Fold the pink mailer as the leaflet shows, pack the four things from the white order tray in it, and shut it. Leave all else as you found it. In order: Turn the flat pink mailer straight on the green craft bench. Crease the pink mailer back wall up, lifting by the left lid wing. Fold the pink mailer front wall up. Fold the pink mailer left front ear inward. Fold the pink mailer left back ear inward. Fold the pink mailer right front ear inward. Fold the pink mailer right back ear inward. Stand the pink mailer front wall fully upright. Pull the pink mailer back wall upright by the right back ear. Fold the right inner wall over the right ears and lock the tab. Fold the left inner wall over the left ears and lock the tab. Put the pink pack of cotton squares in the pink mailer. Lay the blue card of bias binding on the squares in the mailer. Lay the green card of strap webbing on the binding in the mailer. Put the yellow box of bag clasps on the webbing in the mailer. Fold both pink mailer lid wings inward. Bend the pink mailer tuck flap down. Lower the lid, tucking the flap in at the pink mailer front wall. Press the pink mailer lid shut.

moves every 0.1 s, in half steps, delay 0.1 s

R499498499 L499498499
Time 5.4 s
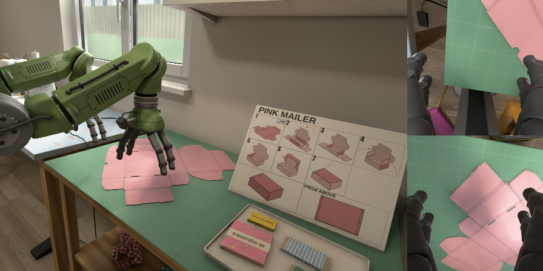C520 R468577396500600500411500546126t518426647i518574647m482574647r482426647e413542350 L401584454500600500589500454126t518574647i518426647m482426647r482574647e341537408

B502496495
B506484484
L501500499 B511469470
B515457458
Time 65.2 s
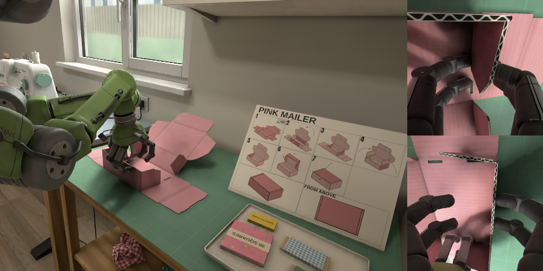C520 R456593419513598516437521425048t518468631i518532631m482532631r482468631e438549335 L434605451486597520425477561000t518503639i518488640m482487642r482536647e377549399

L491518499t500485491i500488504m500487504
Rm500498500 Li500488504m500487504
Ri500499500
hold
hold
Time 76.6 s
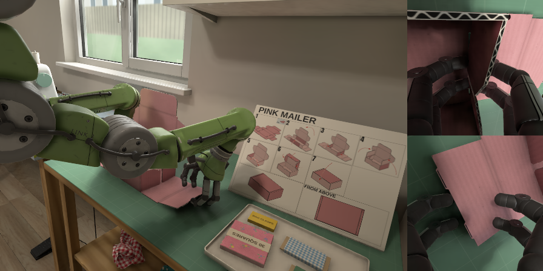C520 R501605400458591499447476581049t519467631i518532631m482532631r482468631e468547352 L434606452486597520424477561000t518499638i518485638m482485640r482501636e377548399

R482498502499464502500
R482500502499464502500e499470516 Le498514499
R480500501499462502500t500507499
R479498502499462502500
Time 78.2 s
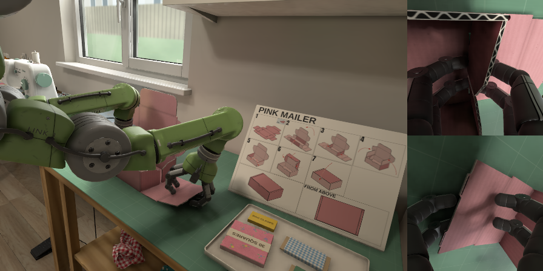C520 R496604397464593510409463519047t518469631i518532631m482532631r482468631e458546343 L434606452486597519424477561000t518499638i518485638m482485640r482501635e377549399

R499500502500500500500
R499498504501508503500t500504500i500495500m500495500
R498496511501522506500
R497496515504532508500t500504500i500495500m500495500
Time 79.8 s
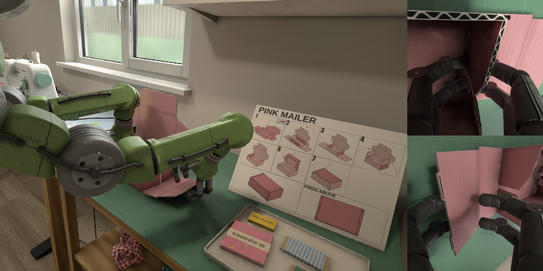C520 R494596403455582536436443552024t518471632i518511631m482511631r482468630e457550339 L434606452486597519424477561000t518499638i518485638m482485640r482501635e377549399

R497486505i500495500m500495500
R495486507i500495500m500495500
R494486505t500502499i500497497m500496497r500505498
R494488505498500499500t500507498i500493494m500493494r500511496
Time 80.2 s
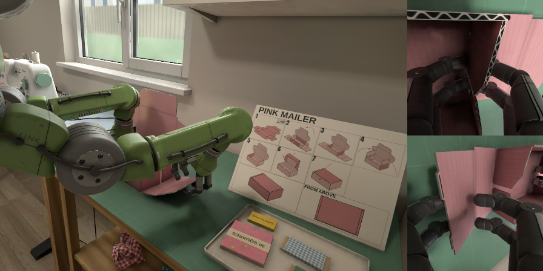C520 R493593404455582536436443552021t518468632i518505630m482505630r482468630e457549339 L434606452486597519424477561000t518499638i518485638m482485640r482501635e377549399

R495492504498500496500t500510497i500490492m500490492r500515494
R495492504496498495500t500507498i500493495m500493495r500512496
R495492504496498495500t500510496i500489497m500489497r500514497
R497494505t500508497i500491499m500491499r500511498
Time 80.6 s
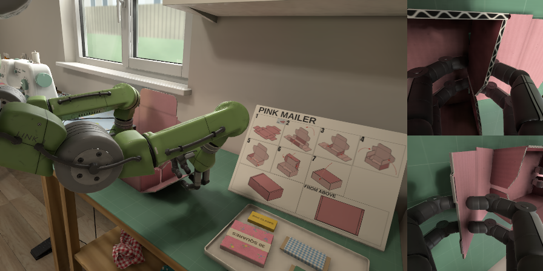C520 R492591404458584534434446553000t518480629i518496625m482496625r482480628e456549340 L434606452486597519424477561000t518499638i518485638m482485640r482501635e377549399

R499498502498500499500t500507498r500512497
R499500502i500492496m500492496r500513495
hold
R499500502 L499500502500500500500
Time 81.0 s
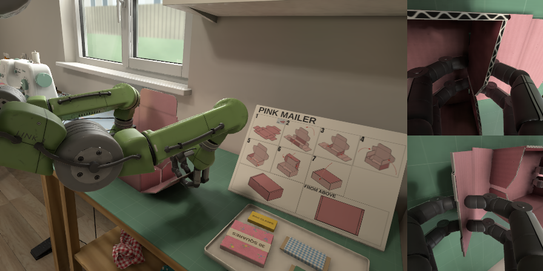C520 R492591404458584534434446553000t518480630i518495626m482495626r482480629e456549340 L434606452486597519424477561000t518499638i518485638m482485640r482501635e377549399

Ri500492495
hold
Li500500503m500499503
Li500501502m500500502
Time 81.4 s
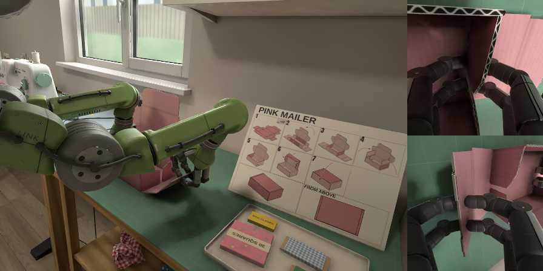C520 R492591405458584533434446553000t518480630i518495627m482495627r482480629e456548340 L434605452487597519424478561000t518498638i518484641m482482642r482499635e377549399

Li500504501m500502501
L496516495501500503500i500504501m500501501
R496500499499500497500 L491526492501500506500
R496498499498500496500 L488530492i500504501m500501501
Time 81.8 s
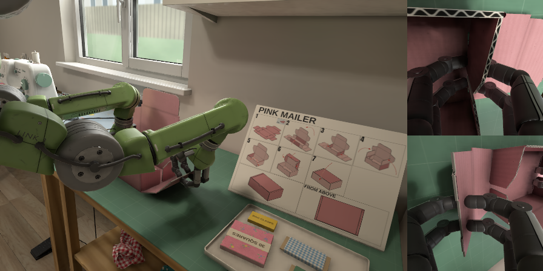C520 R492591404459585533434447553000t518480630i518495627m482495627r482479629e456548340 L434605452486597520425476561000t518499638i518485640m482484642r482500635e377549399

R494496501496500495500 Li500504501m500501502
R495494504496500495500 Li500504501m500502502
R495492504496500495500
R494490505496500495500
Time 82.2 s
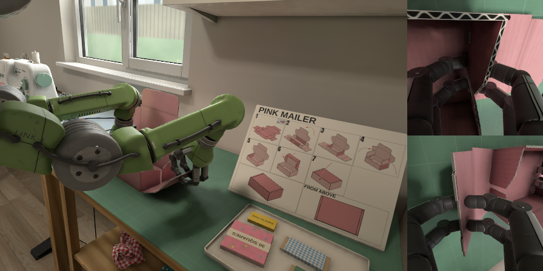C520 R492590405461587531433450555000t518480630i518495627m482495627r482480630e455548340 L434606452486597520424477561000t518499638i518485639m482484641r482500635e377549399

R491490506496500495500t501506497i500491494m500492494r500513494
R486484510492498490500
R481476514489498485500
R472470522485500480500
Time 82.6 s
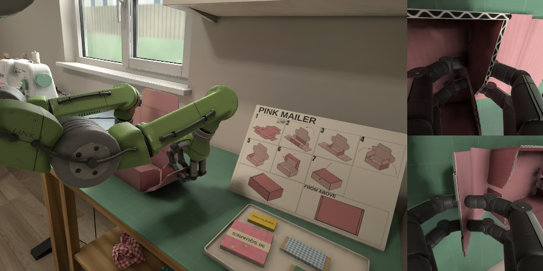C520 R489587407467591526430458557000t519480630i518495627m482495627r482480629e453547341 L434606452486597520424477561000t518499638i518485639m482484641r482500635e377549399

R466468528483500476500
R461468532481498475500
R458474532480498476500
R457480534481498478500i500491493m500491493
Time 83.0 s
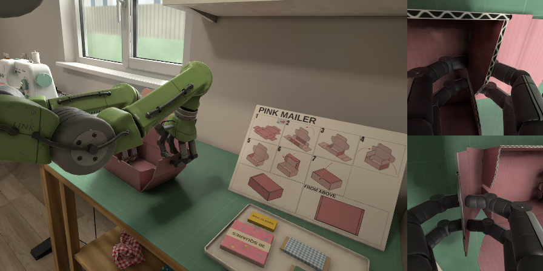C520 R482581412483598513424479562000t519480630i518495627m482495627r482480629e450543345 L434606452487597520424477561000t518499638i518485639m482484641r482500635e377549399

R457484534485498480500
R457490534489498485500
R460494530492500490500t499504497i500491492
R465500527496500492500t499504498m500491492
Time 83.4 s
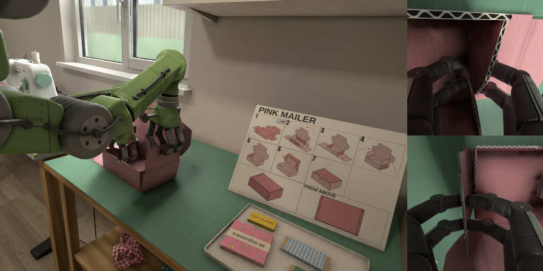C520 R473579420496600503423495563000t518480630i518495627m482495627r482480629e447540350 L434606452487597520424477561000t518499638i518485639m482484641r482500635e377549399

R470504523
R475506519
R477510516501498503500
R483510510i500490492
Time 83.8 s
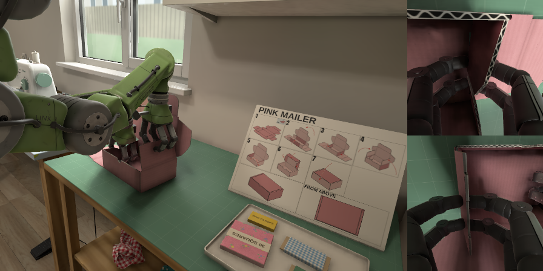C520 R469580423498600503422496563002t518479630i518496628m482496628r482478629e446541353 L434606452486597520424477561000t518499638i518485639m482484641r482500635e377549399

Ri500489491
R493506503
Ri500489490m500489490
L487526494
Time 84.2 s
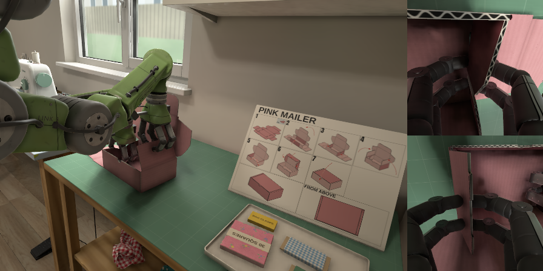C520 R469580424498600503422496563002t518478630i518497628m482496628r482478629e446541353 L434606452486597520424477561000t518499638i518485639m482484641r482500635e377549399

Rt500505499m500490490r500513495
R494504501506500509500t500502500i500495496m500495496r500506498
R494500498511500515500t500499500i500500501m500500501r500501500
R494498498514500519500i500501500m500501500r500499500
R495498497514502519500t500499500i500502499m500501499r500499500
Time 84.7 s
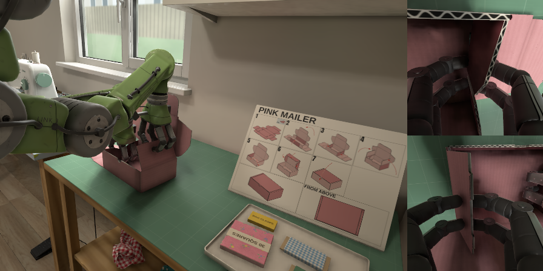C520 R468580424492599508423489563005t518477630i518497630m482497630r482477629e447543351 L434606452487597520424477561000t518499638i518485639m482484641r482500635e377549399

R502496489517502521500t500498500i500502499m500502499r500499500
R515490481522500528500t500497500i500503499m500504499r500497500
R527490475524500531500t500493501i500516501m500517501r500490504
R535492471523500530500t500490502i500524501m500524501r500482512
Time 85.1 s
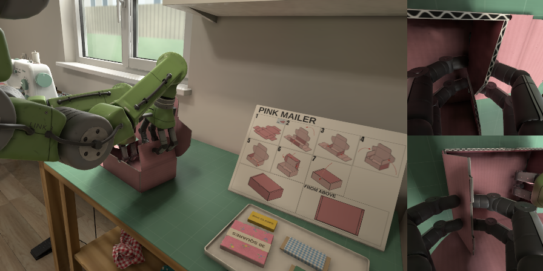C520 R471578421473593523428464560015t518472630i518504629m482504629r482472630e449547346 L434606452487597520424477561000t518499638i518485639m482484641r482500635e377549399

R539496468524500529500t500490506i500527502m500527502r500486514
R541500465524500529500t500493506i500519501m500519501e517508475
R551498458520500524500t501496505i500511501r500500502e519496479 Le497506498
R565496445515500517500t501499502i500505500m500505500r500503497
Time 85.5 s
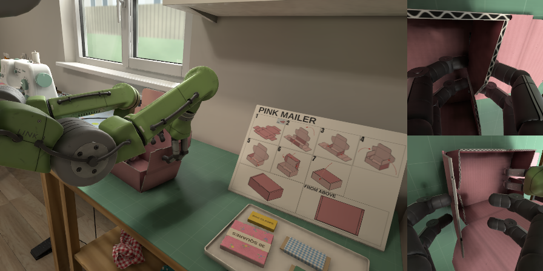C520 R478577414456582536437443553051t518462636i518529631m482529631r482457644e453548341 L434606452487597520424477561000t518499638i518485639m482484641r482500635e377549399

R572502441509500511500t500502500r500504495
R572514441505500506500t500503499r500504495
R566534446504500505500r500504495
R557552452t500503497r500504494
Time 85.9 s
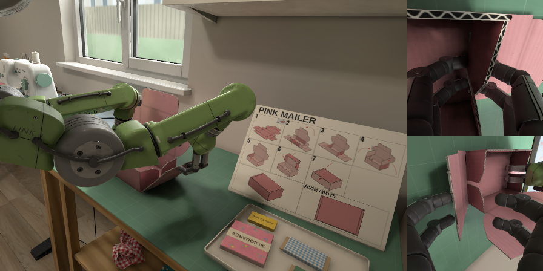C520 R493578402450575543442434548052t518463637i518532631m482532631r482463638e460545338 L434606452487597520424477561000t518499638i518485639m482484641r482500635e377549399

R536572469500500500500t500503496r500504494
R512586489t500503496r500503495
R475568519498500499500
R442532550e466546503 Le497504498
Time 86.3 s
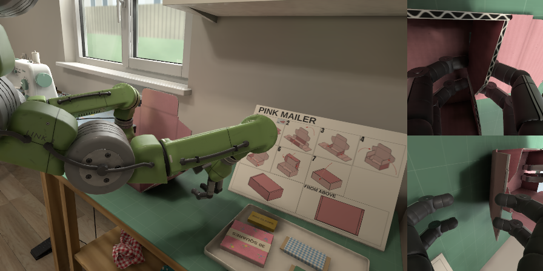C520 R499593398448573544443432546050t518467632i518533630m482533630r482468631e462550338 L434606452486597520425476561000t518500638i518486639m482485641r482501635e377549399

R416518566
R420494566
R435486552
R450490541
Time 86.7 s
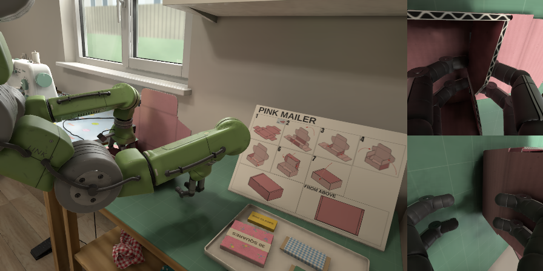C520 R485595409449574543443433548049t519467632i518532630m482532631r482468630e455562339 L434606452486597520424477561000t518500638i518485639m482485641r482501635e377549399

R460490533
R461490532496500495500
R458494532491500489500
R458502532485500483500m500503501
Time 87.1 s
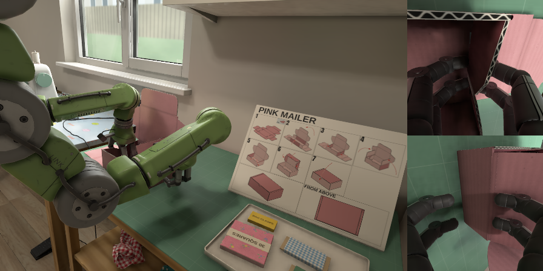C520 R476592417452578541440437550045t519467632i518528628m482528629r482468630e452566341 L434606452486597520425476561000t518500638i518486639m482485641r482501635e377549399

R460512530480500479500i500505502m500505502
R471522521481500478500t500501499i500505503m500505503
R484528513483500479500
R494532505486500485500
